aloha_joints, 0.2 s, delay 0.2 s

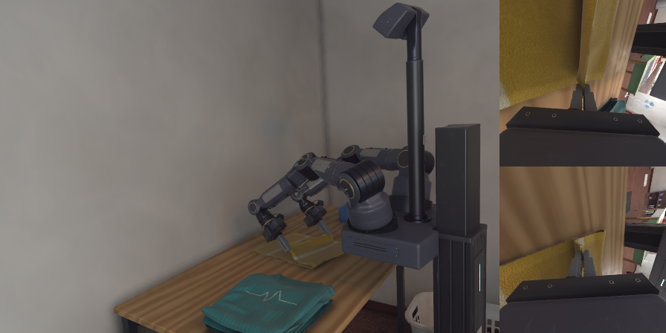R joints 15 86 33 60 137 -94 -57, 436 -128 811, -70 1 -71, -71 1 70, 4. L joints -24 97 -61 53 -136 -98 76, 457 133 814, -70 1 -71, -71 1 70, 3. Torso joints 595. Base. Camera -572 1305 1404, 71 -69 -15, -70 -71 -8
[-0.419, 1.695, -1.066, 0.929, -2.373, -1.712, 1.323, 0.02, 0.268, 1.492, 0.578, 1.053, 2.383, -1.642, -1.001, 0.03, 0.595, 0.000, 0.000, 0.000]

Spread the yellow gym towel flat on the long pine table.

[-0.294, 1.781, -1.059, 0.676, -2.384, -1.854, 1.416, 0.01, 0.231, 1.607, 0.564, 0.843, 2.396, -1.770, -1.086, 0.00, 0.595, 0.000, 0.000, 0.000]
